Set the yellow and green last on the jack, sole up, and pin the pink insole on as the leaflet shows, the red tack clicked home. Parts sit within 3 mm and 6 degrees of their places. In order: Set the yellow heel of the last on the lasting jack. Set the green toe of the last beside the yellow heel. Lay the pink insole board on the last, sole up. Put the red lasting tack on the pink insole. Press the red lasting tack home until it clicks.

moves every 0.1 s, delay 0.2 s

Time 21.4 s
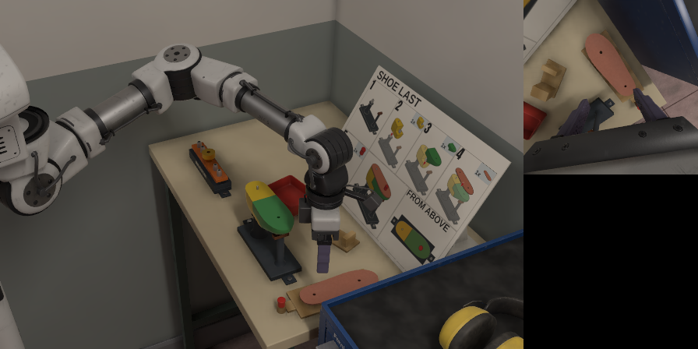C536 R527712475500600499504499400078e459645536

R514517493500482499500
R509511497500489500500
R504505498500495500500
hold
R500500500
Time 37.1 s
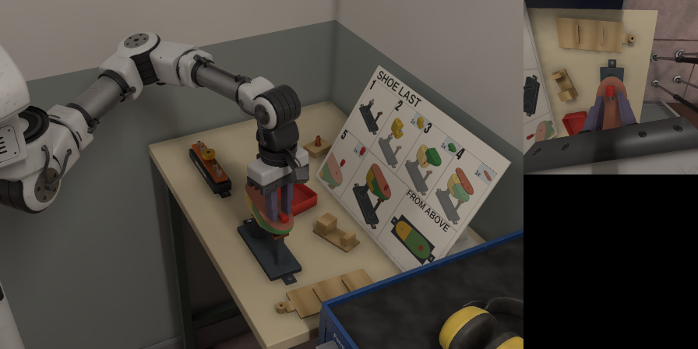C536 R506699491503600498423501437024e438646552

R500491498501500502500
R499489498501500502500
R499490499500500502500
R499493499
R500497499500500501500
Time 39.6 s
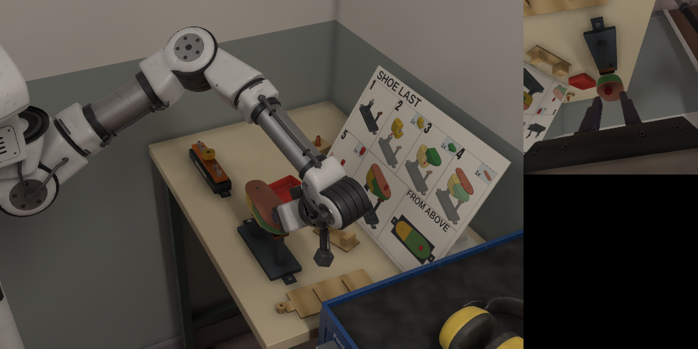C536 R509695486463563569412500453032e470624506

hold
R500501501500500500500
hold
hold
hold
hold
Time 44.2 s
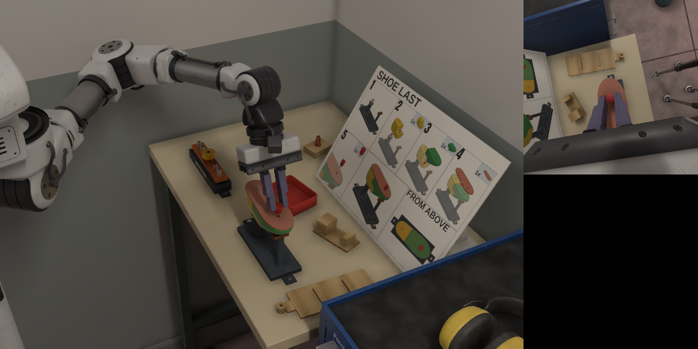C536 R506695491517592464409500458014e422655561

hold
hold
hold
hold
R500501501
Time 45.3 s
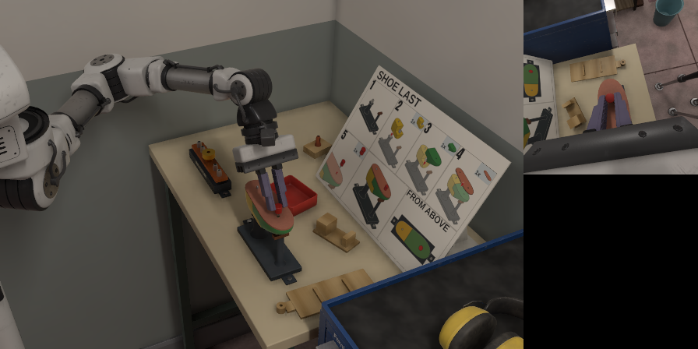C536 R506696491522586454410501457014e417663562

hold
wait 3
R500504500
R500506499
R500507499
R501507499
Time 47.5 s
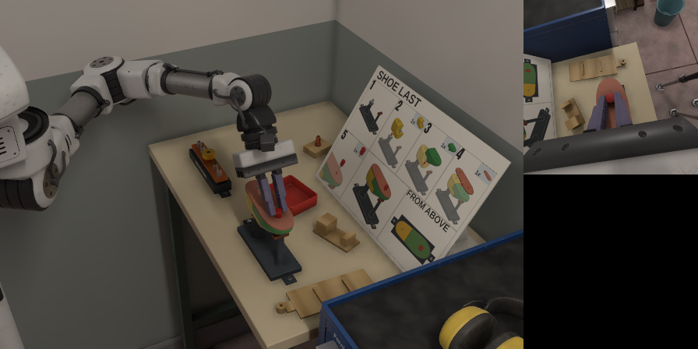C536 R506698491523586454410501457014e416664563

hold
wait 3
R500501500
R500503500500500500522
hold
hold
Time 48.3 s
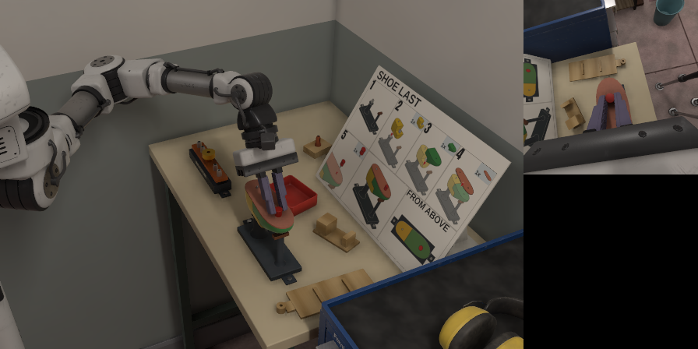C536 R506698491522586454410501457014e416664563

hold
hold
hold
hold
R500495500
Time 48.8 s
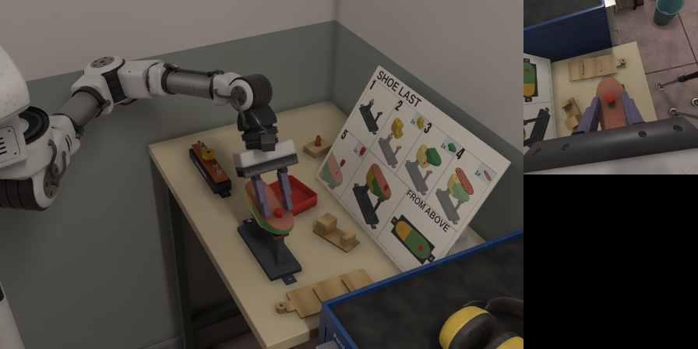C536 R506698491522586454410500457036e416664563

R499489500
R499480501
R499473502e501483499
R499467503
R499466503
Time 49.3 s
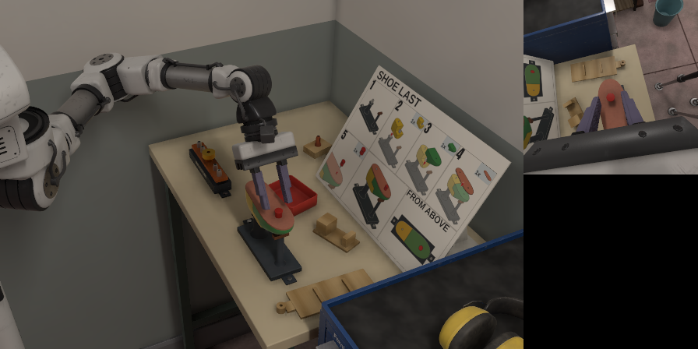C536 R505692492522586454410501457036e416662563

R499473503
R499482502
R500492501
R500497500
hold
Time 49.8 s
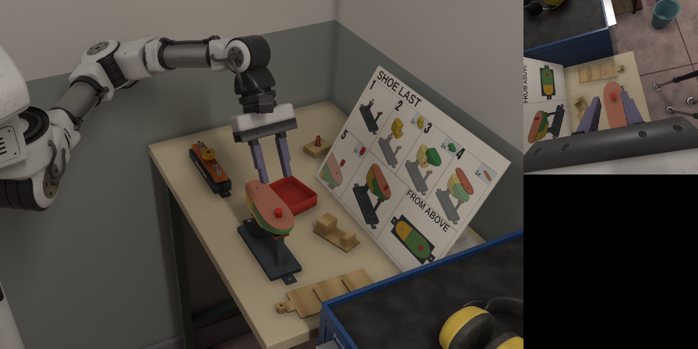C536 R505679493522586454410501457036e417655562

hold
hold
hold
hold
hold
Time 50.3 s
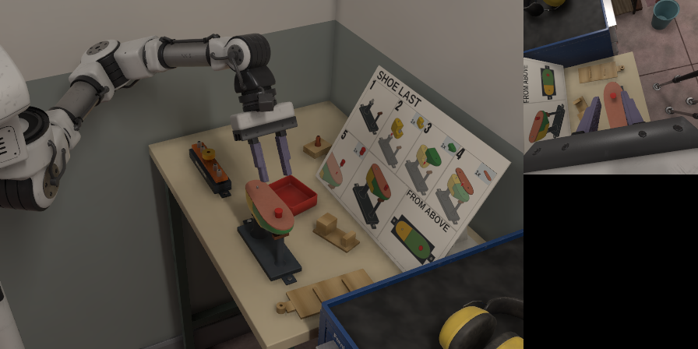C536 R505679493522586454410500457036e417655562

hold
hold
hold
hold
hold
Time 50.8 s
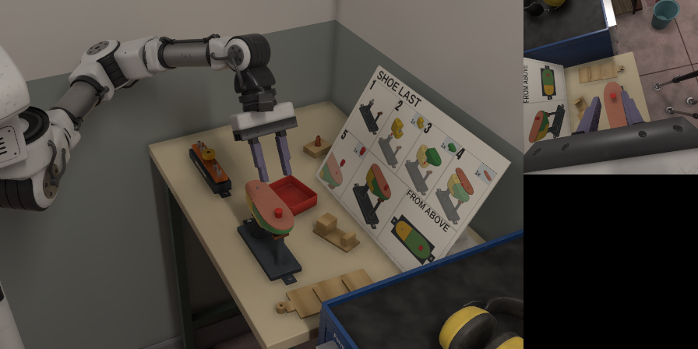C536 R505679493522586454410500457036e417655562

done
